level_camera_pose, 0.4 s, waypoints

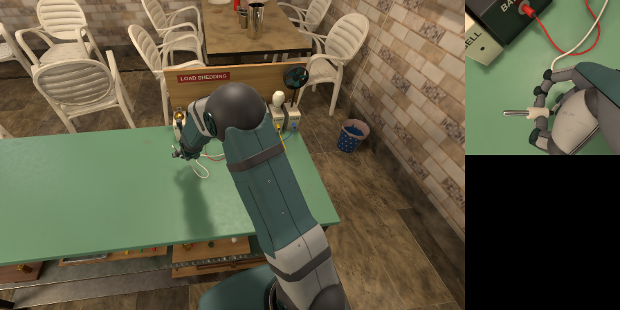R -216 690 599, -78 60 18, 61 66 44, 0, tips 15 35 106, 27 54 107, 7 45 63. Base. Head -15 49. Camera 769, 0 75 66, 100 0 0
R446672400422560518561566544000t500500500i500500500m500500500 B500500500 E500500

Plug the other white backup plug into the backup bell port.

R443674414425558532565575514000t505513493i494490494m500499501 B500500499
